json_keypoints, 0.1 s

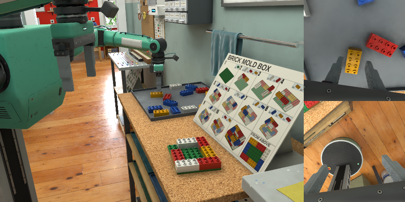R 382 -239 307, 0 0 -100, 0 -100 0, 110. L 431 525 59, -1 0 -100, 19 -98 0, 44. Base. Camera 649 -786 451, -18 92 -33, 98 18 -5
{"right": {"points": [381.9, -239.3, 426.6, 381.6, -174.3, 306.6, 381.6, -304.3, 306.6]}, "left": {"points": [432.7, 525.2, 179.1, 437.3, 493.3, 59.1, 425.2, 556.6, 59.1]}, "base": [0.0, 0.0, 0.000]}

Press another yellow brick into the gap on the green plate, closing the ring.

{"right": {"points": [381.8, -239.5, 426.7, 381.5, -174.4, 306.7, 381.5, -304.4, 306.6]}, "left": {"points": [433.6, 525.8, 173.0, 438.1, 493.9, 53.0, 426.1, 557.2, 53.0]}}
